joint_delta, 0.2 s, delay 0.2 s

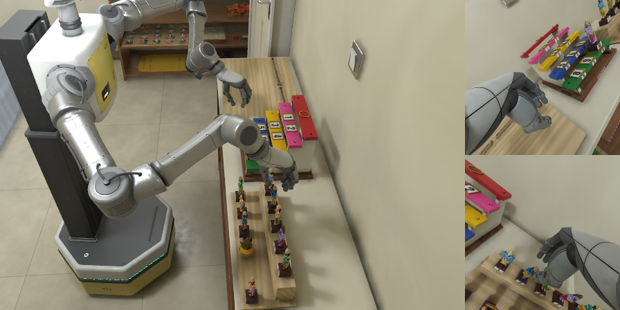R joints 50 68 -36 102 62 -72 35, 712 -393 199, 0 0 -100, 99 11 0, 29, tips 15 28 135, 25 73 136, 6 73 136, -11 73 132. L joints 76 64 -99 132 15 -59 97, 589 123 102, 20 -7 -98, -93 31 -21, 27, tips 15 -29 134, 25 -72 135, 6 -73 135, -11 -73 131. Torso joints 670. Base. Camera 605 -1189 1045, -2 73 -68, 100 4 1

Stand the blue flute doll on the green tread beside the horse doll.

R459486491500468537500485t501508500i500491500m500493500r500493500 L500500500500500500500499t500501500i500501500m500501500 B500500500
